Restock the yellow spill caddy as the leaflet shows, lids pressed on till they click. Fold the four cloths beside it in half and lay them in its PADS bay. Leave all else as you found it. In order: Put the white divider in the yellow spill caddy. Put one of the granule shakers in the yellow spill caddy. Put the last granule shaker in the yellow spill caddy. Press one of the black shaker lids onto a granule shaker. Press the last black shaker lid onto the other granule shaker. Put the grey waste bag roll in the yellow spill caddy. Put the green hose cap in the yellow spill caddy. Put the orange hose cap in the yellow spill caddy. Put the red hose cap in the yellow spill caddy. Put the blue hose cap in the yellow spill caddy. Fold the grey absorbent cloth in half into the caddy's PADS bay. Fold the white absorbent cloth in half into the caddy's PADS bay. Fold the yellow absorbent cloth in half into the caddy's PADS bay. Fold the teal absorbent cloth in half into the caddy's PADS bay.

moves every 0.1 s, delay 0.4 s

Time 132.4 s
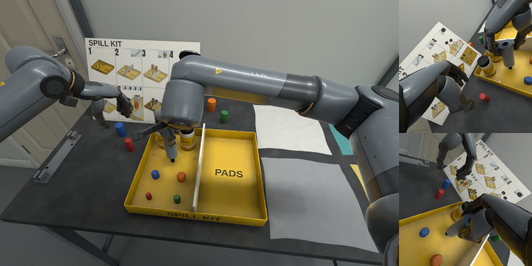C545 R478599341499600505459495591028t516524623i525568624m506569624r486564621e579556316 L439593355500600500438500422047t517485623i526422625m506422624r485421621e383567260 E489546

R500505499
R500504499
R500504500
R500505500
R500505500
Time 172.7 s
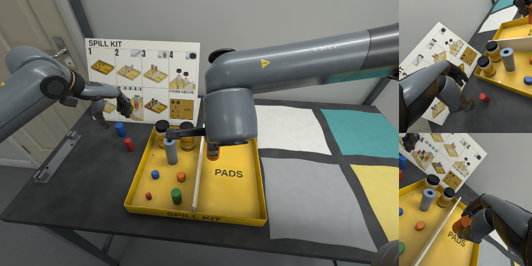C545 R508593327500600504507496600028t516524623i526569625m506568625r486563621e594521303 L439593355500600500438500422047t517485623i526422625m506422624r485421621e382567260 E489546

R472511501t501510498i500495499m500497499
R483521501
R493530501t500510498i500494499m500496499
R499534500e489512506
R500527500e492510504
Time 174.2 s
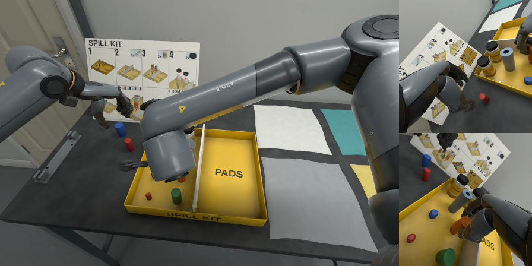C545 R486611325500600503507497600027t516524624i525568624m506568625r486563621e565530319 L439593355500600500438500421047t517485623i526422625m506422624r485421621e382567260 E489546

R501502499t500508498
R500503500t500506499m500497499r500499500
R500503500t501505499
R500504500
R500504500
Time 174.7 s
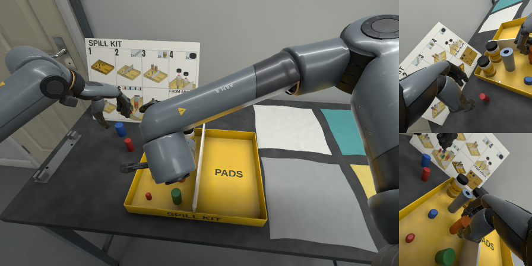C545 R486611325501600505507495600027t517525623i525569625m506568624r486563621e564530319 L439593355500600500438500421047t517485623i526422625m506422624r485421621e382567260 E488546

R500503500t500505499i500497499
R500503499
R500503499
R500503500t501507499i500496499
R500504500t501508499i500495499
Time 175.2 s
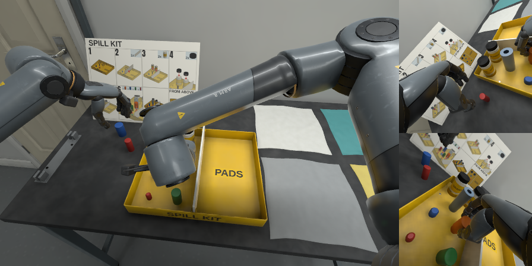C545 R487613325501600505507495600027t517524623i525568625m506568624r486562621e564531319 L439593355500600500438500422047t517485623i526422625m506422624r485421621e383567260 E489546

R500504500t501509498m500497499
R500503500
R500503500t501507498i500496499
R500504500t501506499
R501504500
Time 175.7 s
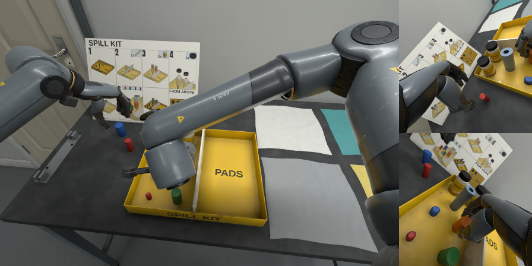C545 R486616324501600504507495600027t517524624i525568624m506568624r486562621e563532319 L439593355500600500438500422047t517485623i526422625m506422624r485421621e383567260 E489546

R501503500t501509499i500495499
R500503499t501511498i500494499m500496499
R500504499t501510498
R500500500t501507499i500495499m500497500
Rt501506499
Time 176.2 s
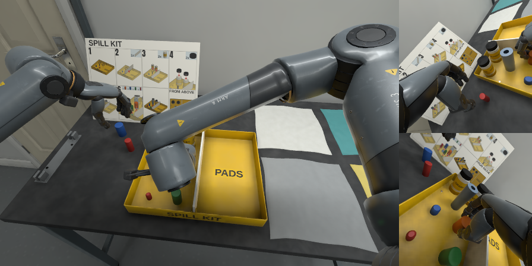C545 R487618325501600505507495600027t517524623i525568624m506568624r486562621e562533320 L439593355500600500438500422047t517485623i526422625m506422624r485421621e383567260 E489546

R500500500
hold
Rm500497499
hold
Ri500496499
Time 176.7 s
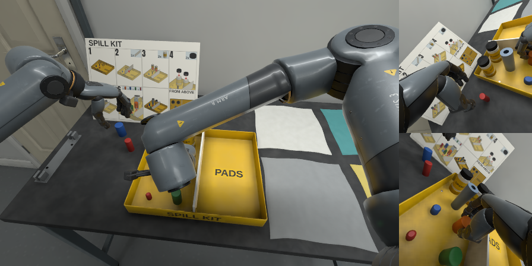C545 R486618325501600505507495600027t517525624i525568625m506568625r486562621e562533320 L439593355500600500438500422047t517485623i526422625m506422624r485421621e383567260 E489546

Rt500503500i500498500m500499500
Rt500499500i500501500m500501500
Rt500499500r500501500
Rt500498500i500502500m500502500r500502500
Rt500498500i500502500m500503500r500503500
Rt500496500i500504500m500504500r500505500
Rt500497500i500502500m500504500r499506500
Rr499508500
hold
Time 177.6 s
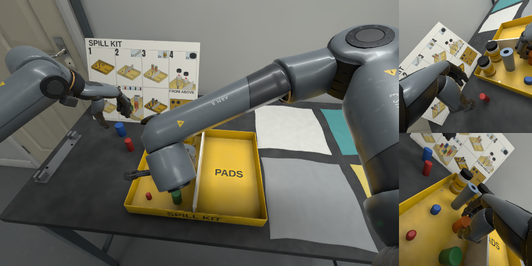C545 R486618325501600505507495600030t517523624i526570625m506569625r486563621e562533320 L439593355500600500438500422047t517485623i526422625m506422624r485421621e383567260 E489546

Rt500501500i500501500r500504500
Rm500499500
Rm500499499
hold
hold
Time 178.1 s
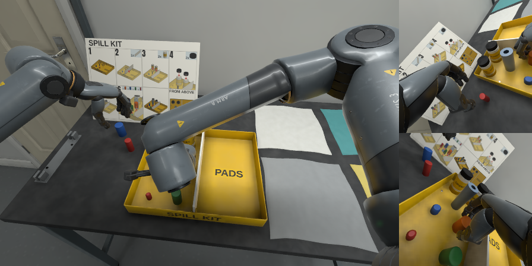C545 R487618325501600505507495600037t516519624i526573625m506574625r485572621e562533320 L439593355500600500438500422047t517485623i526422625m506422624r485421621e383567260 E489546

R500491499 L500502500r500503500
R500481499 L501505499t500493500i500504500m500502500
R500472499 L501508499t500498500i500502500r500502500
R500466498 L502509499t500493500i500504500m500502500
R502466499 L502510499t501485498i499509499m500505499
R505468500 L501510499t500501500i500500501m500501500
R513475502499495500500 L501510499i500497500m500499500
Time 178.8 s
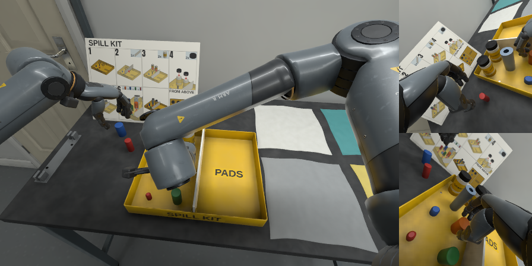C545 R487614324501600505507495600036t517520624i526574625m506573624r485573621e563531319 L439594355500600500438500421045t517484623i526422625m506422624r485423621e383568260 E489546

R523482505499489500500 L502510499t499509501m500498501
R530487506499487500500 L503509499
R534490507499487500500 L502509499
R534491508499486500500 L501510499
R533491508499486500500 L501510499
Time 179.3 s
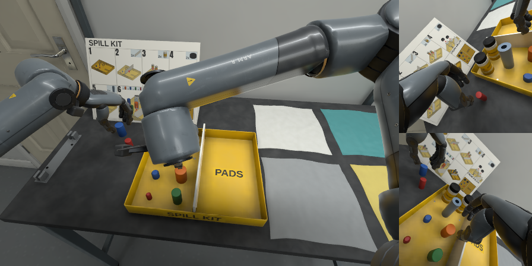C545 R489597324500600504504496600036t517520624i526574625m506573624r485573621e572523315 L440599354500600500438500422036t517478623i526426625m506425624r485424621e383570259 E488546

R533490507498486499500 L501510499
R534490507498486499500 L501510500
R534490508499486500500 L501510500
R533491508499487500500 L501509499
R526493506499490500500 L501507499
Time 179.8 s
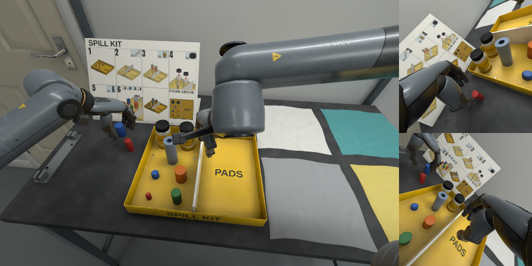C545 R507591328499600503478497598036t517520624i526574625m506573624r485573621e600522297 L441605354500600500438500422042t517482623i526424624m506424625r485424621e383572258 E488546

R516496503499493500500 L501505499
R507498502 L500503500
hold
hold
hold
